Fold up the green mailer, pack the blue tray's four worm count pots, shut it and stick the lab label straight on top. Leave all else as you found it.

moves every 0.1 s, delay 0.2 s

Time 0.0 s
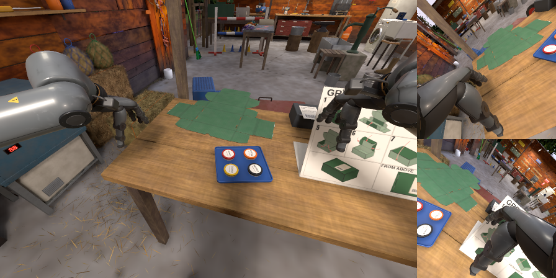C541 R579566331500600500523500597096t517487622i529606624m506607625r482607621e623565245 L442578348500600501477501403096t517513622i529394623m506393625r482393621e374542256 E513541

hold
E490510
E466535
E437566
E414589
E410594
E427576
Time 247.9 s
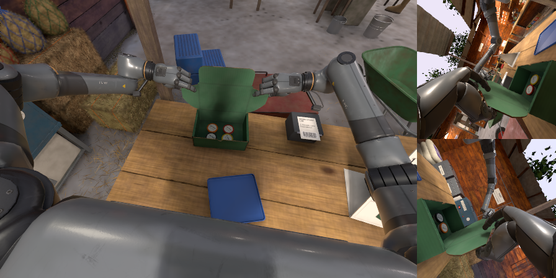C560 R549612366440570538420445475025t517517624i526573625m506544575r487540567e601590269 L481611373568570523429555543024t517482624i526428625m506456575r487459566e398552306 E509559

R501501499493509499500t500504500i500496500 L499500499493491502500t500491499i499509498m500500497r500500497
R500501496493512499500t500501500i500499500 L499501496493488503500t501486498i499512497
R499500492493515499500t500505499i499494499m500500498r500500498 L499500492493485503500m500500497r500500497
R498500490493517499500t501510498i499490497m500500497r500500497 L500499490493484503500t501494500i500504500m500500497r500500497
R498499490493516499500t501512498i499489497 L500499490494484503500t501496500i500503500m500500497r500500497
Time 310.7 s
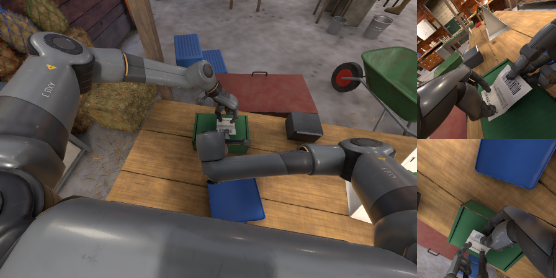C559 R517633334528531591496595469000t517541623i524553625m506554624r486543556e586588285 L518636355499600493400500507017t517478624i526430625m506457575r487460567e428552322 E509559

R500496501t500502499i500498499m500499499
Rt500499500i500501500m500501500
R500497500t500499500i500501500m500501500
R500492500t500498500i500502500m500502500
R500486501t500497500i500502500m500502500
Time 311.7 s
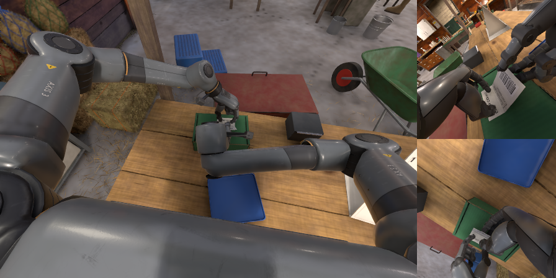C560 R517623335528531591496595469028t517529624i526572625m506575626r487542561e587585286 L518636355499600493400500507016t518476623i526430625m506457575r487460567e428552321 E509559

R500481498i500496499m500493497r500499504
R499488499500500500500t500499500i500496500m500490497r500499503 Lt497502501
Ri500496501m500492499 Lt498503501i500498501
Rm500496501r500500501
R500501502 L498509500t499505501
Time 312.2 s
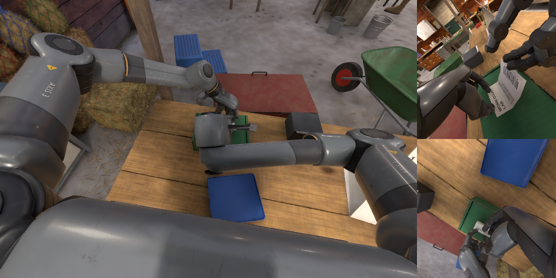C559 R517616335528531591496595469024t517527623i525568624m506568623r487540566e587583288 L518636355500600493400500507013t516473623i526431625m506457575r487460567e428552322 E509559

Rm500499501 Lt499506500
hold
Lt499507500i500498500
Lt499507501i500497500
L497507500
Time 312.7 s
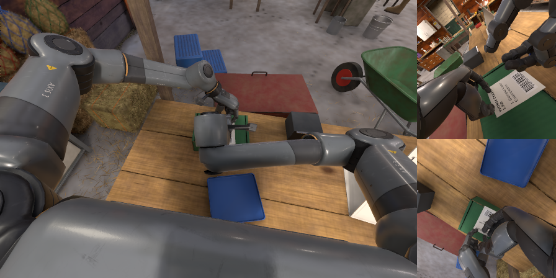C559 R516616335528531591496595469023t517527623i525567624m506567624r487540566e586583288 L518636355500600493400501507014t516475623i525432625m506457575r487460567e428553322 E509559

L497501500t499507502i500496501
L497497500t500508502
L499496500t500507501i500499500
L500495500t501501500i500501500
L501497500t501496500i500502500
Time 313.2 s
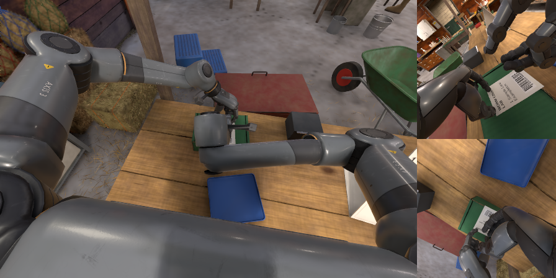C560 R516616334528531591496595469023t517527623i525567624m506567624r487540566e586583287 L518635354500600493400500507023t516482624i526428625m506457575r487460567e427551321 E509559

R501500499
hold
Lt500498499
L499499499500501504500
R500500500 L496495499501501511500
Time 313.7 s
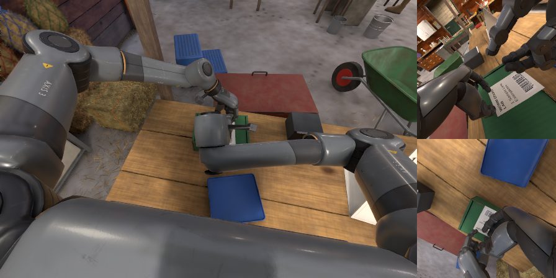C560 R516616334528531591496595469023t517527623i525567624m506567624r487540566e586583287 L518635354500600493400500507018t517478624i526430625m506457575r487460567e427551321 E509559

L493495500502501513500
L490499499501501508500
L491503498
L494504500
L497504501
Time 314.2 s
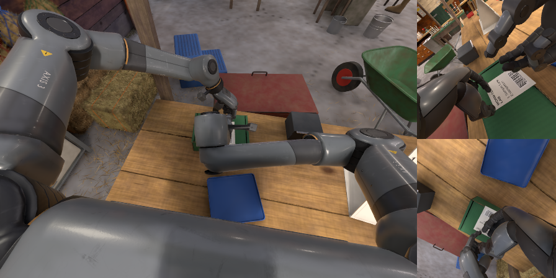C560 R516616335528531591496595469023t517527623i525567624m506567624r487540566e586583287 L513634354485599494401486509017t517477623i526430625m506457575r487460567e431544322 E509559

L500502500
L502501501
L501500503
L500500506
L500500507
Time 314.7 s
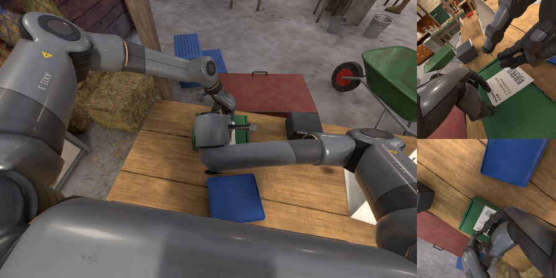C560 R516616335528531591496595469023t517527623i525567624m506567624r487540566e586583288 L513635355485599494401486509017t517477623i526430625m506457575r487460567e431545322 E509559

L500500507
L501500507
L501500507
L501500505
L500500503
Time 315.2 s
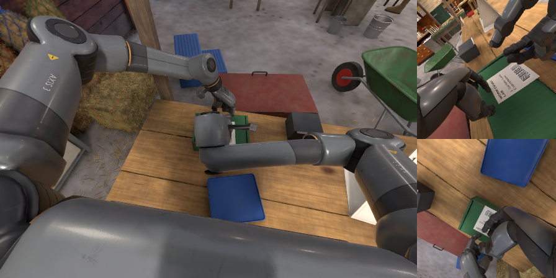C560 R516616335528531591496595469023t517527623i525567624m506567624r487540566e586583287 L513635359486599494401486509017t517477623i526430625m506457575r487460567e433547322 E509559

hold
hold
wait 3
L500499499
hold
hold
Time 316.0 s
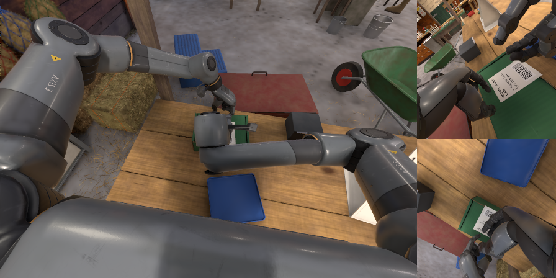C560 R517616335528531591496595469023t517527623i525567624m506567624r487540566e586583287 L514635359486599494401486509017t517477623i526430625m506457575r487460567e433547322 E509559

hold
L500498497
L500496493
L499497488
L499499485
L499501489
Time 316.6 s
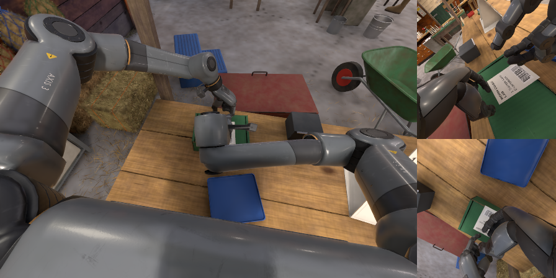C560 R517616335528531591496595469023t517527623i525567624m506567624r487540566e586583287 L513634356486599494401486509017t517477623i526430625m506457575r487460567e431545322 E509559

L500503494
L500504499
L500503500
L500501500
hold
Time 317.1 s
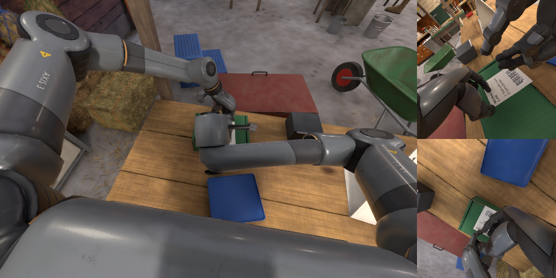C560 R517616335528531591496595469023t517527623i525567624m506567624r487540566e586583287 L513635353486599494401486509017t517477623i526430625m506457575r487460567e430545322 E509559

hold
L500501500
hold
L500501502
L500501504
L500501506i500500499
L500501507
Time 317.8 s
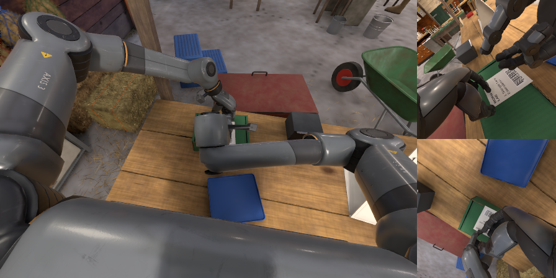C560 R517616335528531591496595469023t517527623i525567624m506567624r487540566e586583288 L513635354486599494401486509017t517477623i526430625m506457575r487460567e431546322 E509559

L501501506
L501500506i500499500
L500500505
L500500505i500499501
L500500504
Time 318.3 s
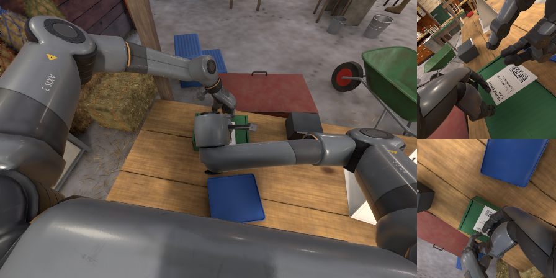C560 R517616335528531591496595469023t517527623i525567624m506567624r487540566e586583287 L514636357486599494401486509017t517477623i526431624m506457575r487460567e432547322 E509559

L500500503
hold
hold
hold
R500504490498497501500 L501495499500499499500
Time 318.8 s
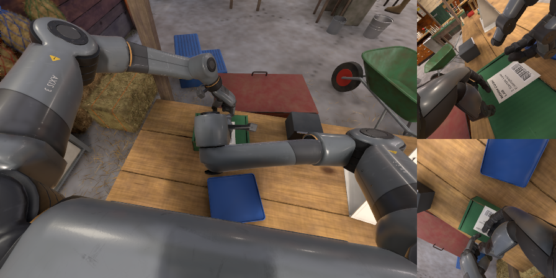C560 R517616335528531591496595469023t517527623i525567624m506567624r487540566e586583287 L514635359486599494401486509017t517477623i526431625m506457575r487460567e433547322 E509559

R500508480496493502500 L503490497500499498500i500499500
R501513474494490504500 L505489493500500495500
R502517474493489504500 L507493489500500493500
R501525482495493502500 L508496488499499492500
R500532492 L507497490499499493500i500501500
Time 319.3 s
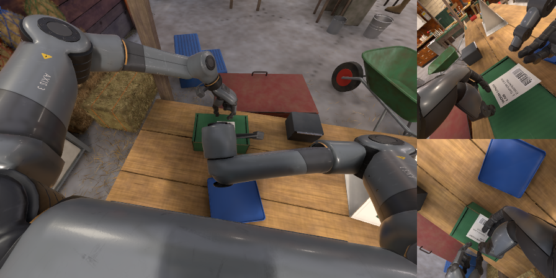C560 R516622325514540591497592461023t517527623i525567624m506567624r487540566e593584282 L516632356492600494401493508017t517477623i526430625m506457575r487460567e429547322 E509559

R499530499 L503499495499500495500
R499523502 L500500499500500498500
R500518502
R501515502 L501500499
R501509501
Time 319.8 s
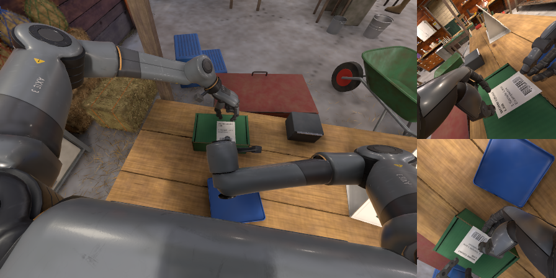C560 R516637323513541590497591459023t517527623i525567624m506567624r487540566e593588279 L518631353500600493400500507017t517477623i526431625m506457575r487460567e426548321 E509559

hold
hold
hold
hold
hold
hold
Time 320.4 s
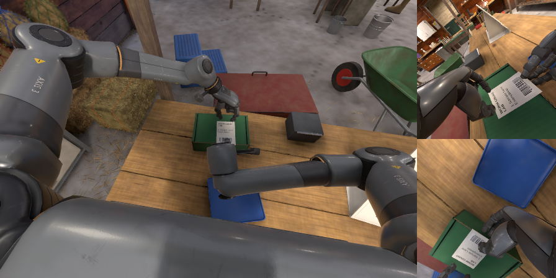C560 R516639324512541590497591459023t517527623i525567624m506567624r487540566e593589279 L518631353499600493400500507017t517477623i526431625m506457575r487460567e426548321 E509559

hold
R500499502
R500500503
R500500503
R500499501
R500497500
R500495500
